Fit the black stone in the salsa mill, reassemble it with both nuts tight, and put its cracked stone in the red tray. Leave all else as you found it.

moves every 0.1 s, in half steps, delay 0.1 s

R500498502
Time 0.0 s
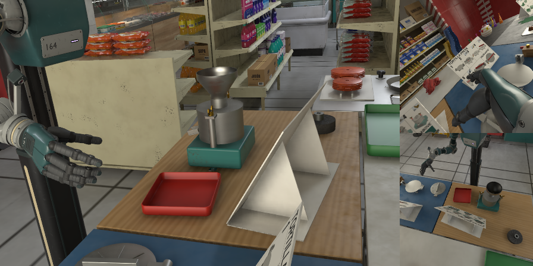C521 R440574432591538519520503402096t515488623i521606624m504606625r487607622l472604602e330588494

hold
Ri501500500r500489501l500498501
R501500504i502500500m501500500r500458494l502476507
Ri502500500m502500500r502437467l506446496
Rr503450448l507440468
Rl505463455
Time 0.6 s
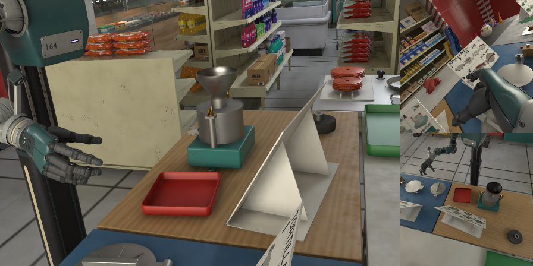C521 R440574432591538520520503402096t515488623i523605624m505606625r488561613l474576609e330588494

Rl501490465
Rl500500486
Ri500498501r500501495l500501494
R487494494493498505500t500506501i500491501m500494500
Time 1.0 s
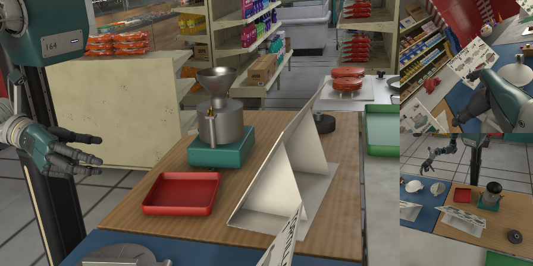C521 R440574433591538520520503402096t515488623i523606624m506606625r490539571l478539563e330588494

R467488482482496511500t500511501i500486501m500488500
R450482471470494521500t500512501i501488500m500488500
R443478468461490528500t500513500i501490500m500488500
R445476468454488531500t500512500i500496500m500488500
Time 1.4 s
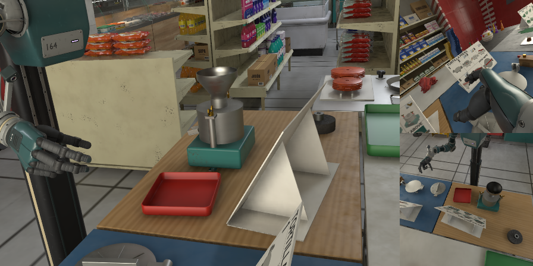C521 R434573428586548517523493403080t515498624i523592626m506595625r490540566l479539560e323584488

R450478473452488530500t500506500i500496500m501495500
R455480476454490531500t500505500i500496500m501495500
R455482476454490531500t500501500i500501500m500499500
R455484476454490531500t500511500i500496500m500494499r500500499l500500499
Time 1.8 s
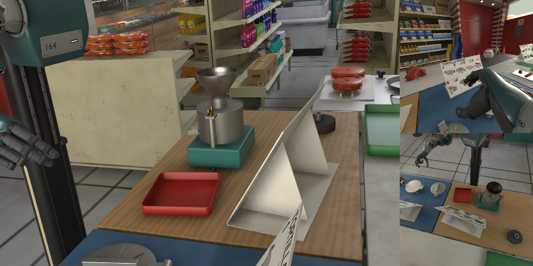C521 R421569421571570503535468412062t515508624i524585626m507586625r490540566l479539560e310571480

R453484476454490531500t500501500i500498500m500498500r500500499l501500500
R450482473454490531500t500508500i500495500m500495500l500500499
R444482470454488531500t500496500i500499500m500501501r500500501l500500501
R448482471461490528500m500502500
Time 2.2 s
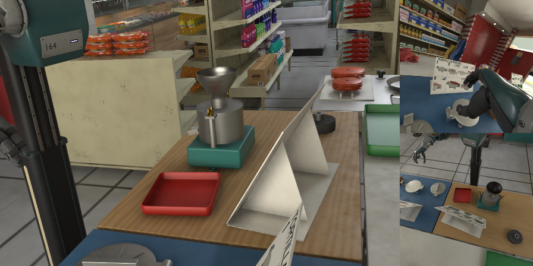C521 R410566414553583481552451430053t515514624i524582626m506581625r490540566l479539559e300559477

R457486476472494520500i500501500
R472492485484496511500
R489496494
hold
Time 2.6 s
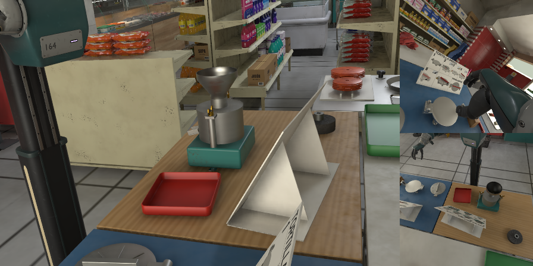C521 R400563409541584465564446445057t515511624i524582626m506583625r490540567l479539560e294549479

hold
hold
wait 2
R503500505
hold
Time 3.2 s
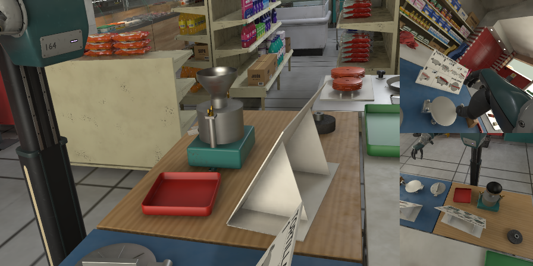C521 R400563408541584465564446445057t515511624i524582626m507583625r490540567l479539560e293549479

hold
hold
B499502501
B498507503
B496514507
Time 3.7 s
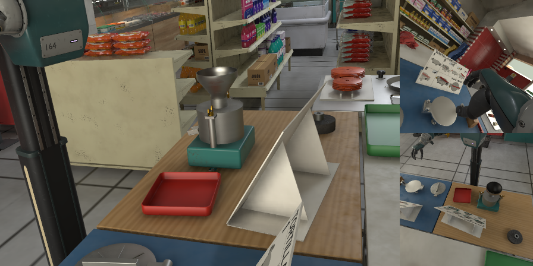C521 R400563409541584465564446445057t515511624i524582626m507583625r490540567l479539560e294549479

R503498507 B493522511
B491529514
B489535517
B487540520
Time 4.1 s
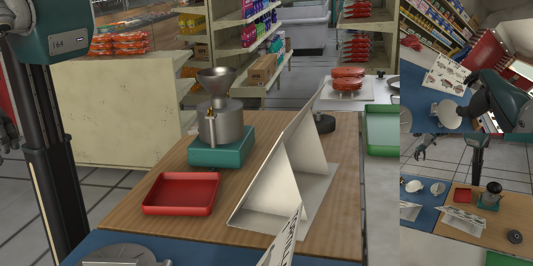C521 R407563418542584466566446447057t515511624i524582626m506583625r490540567l479539560e299549485

B485546522
B483551524
B482555527
B480558530
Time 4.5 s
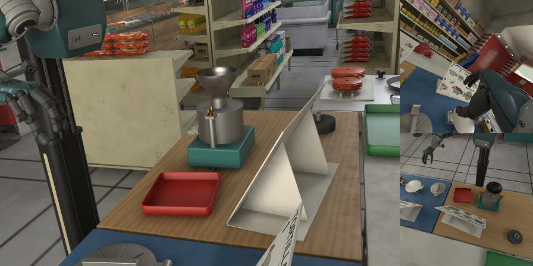C521 R423563440544584469569446452057t515511624i524582626m506583625r490540567l479539560e310549500

B479562531
B478565532
B478566532
B478567533
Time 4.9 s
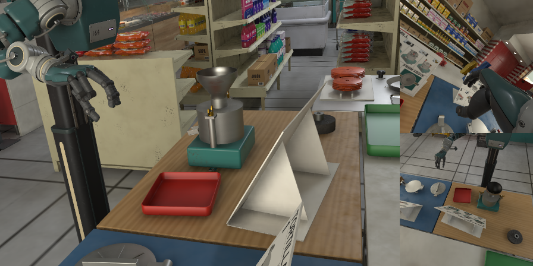C521 R441563472547584473573446458057t515511624i524582626m506583625r490540567l479539560e323549521

B478568533
B477567533
B477566533
B478564532
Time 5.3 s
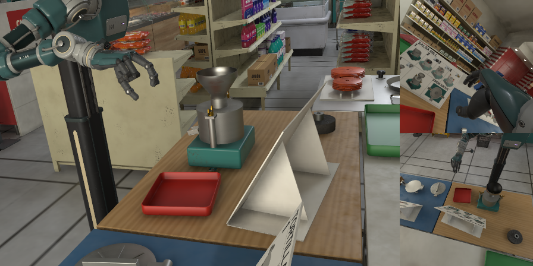C521 R458563509549584478577446466057t515511624i524582626m506583625r490540567l479539560e336549546

B480562531
B481558529
B482554527
B483550524
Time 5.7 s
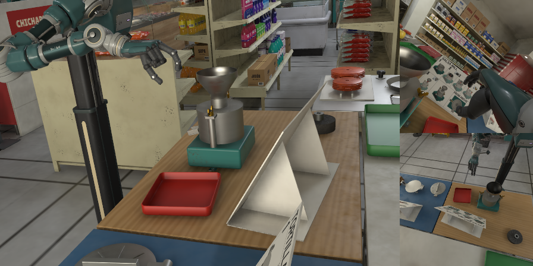C521 R470563544551584483580446473057t515511624i524582626m507583625r490540567l479539560e345549569

B485545522
B487539519
B490533516
B492527513
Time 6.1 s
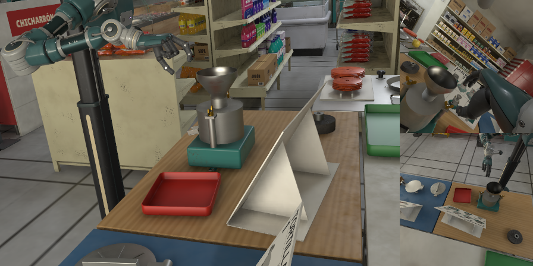C521 R477563571552584486581446479057t515511624i524582626m506583625r490540567l479539560e350549587

B494520510
B496513507
B498506503
hold
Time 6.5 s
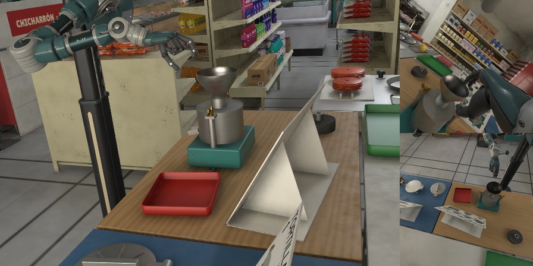C521 R480563584553584488582446482057t515511624i524582626m506583625r490540567l479539560e353549596

hold
hold
hold
R509512506
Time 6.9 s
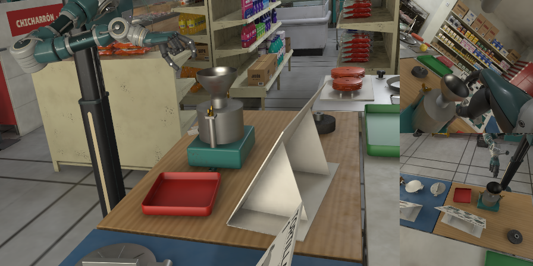C521 R480563583553584488582446482057t515511624i524582626m506583625r490540567l479539560e353549596

R518526503
R522534502
R524536504
R524538502
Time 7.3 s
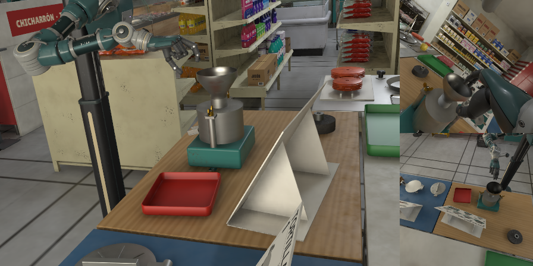C521 R483568584553584488582446482057t515511624i524582626m506583625r490540567l479539560e355552596

R524536500
R520534499
R516528499t500503500i500498500m500497500
R512518500t500509500i500492500m500492500
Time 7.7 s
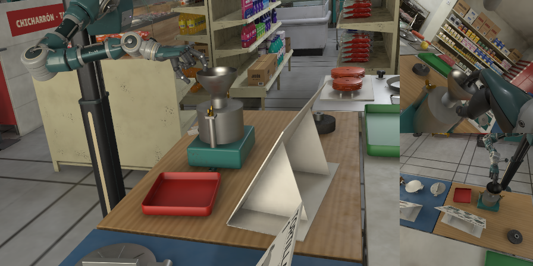C521 R488576583553584488582446482057t515511624i524582626m506583625r490540567l479539560e360557596

R506508503t500512500i500488500m500488500
R502502502t500511500i500488500m500488500
R500500502t500503500i500494500m500495500
Rt500503500i500494500m500495500
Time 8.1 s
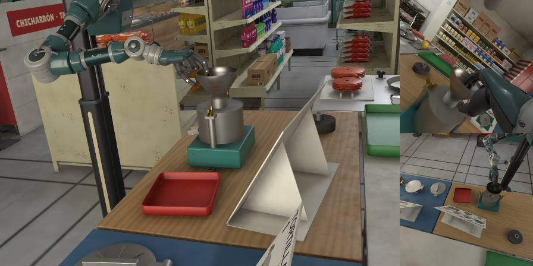C521 R490579583553584488582446482034t515522625i524571626m506571625r490540567l479539560e362558596

Rt500504500i500494500m500495500
Ri500494500m500495500
Rt500505500i500493500m500495500
Rt500505500i500493500m500495500
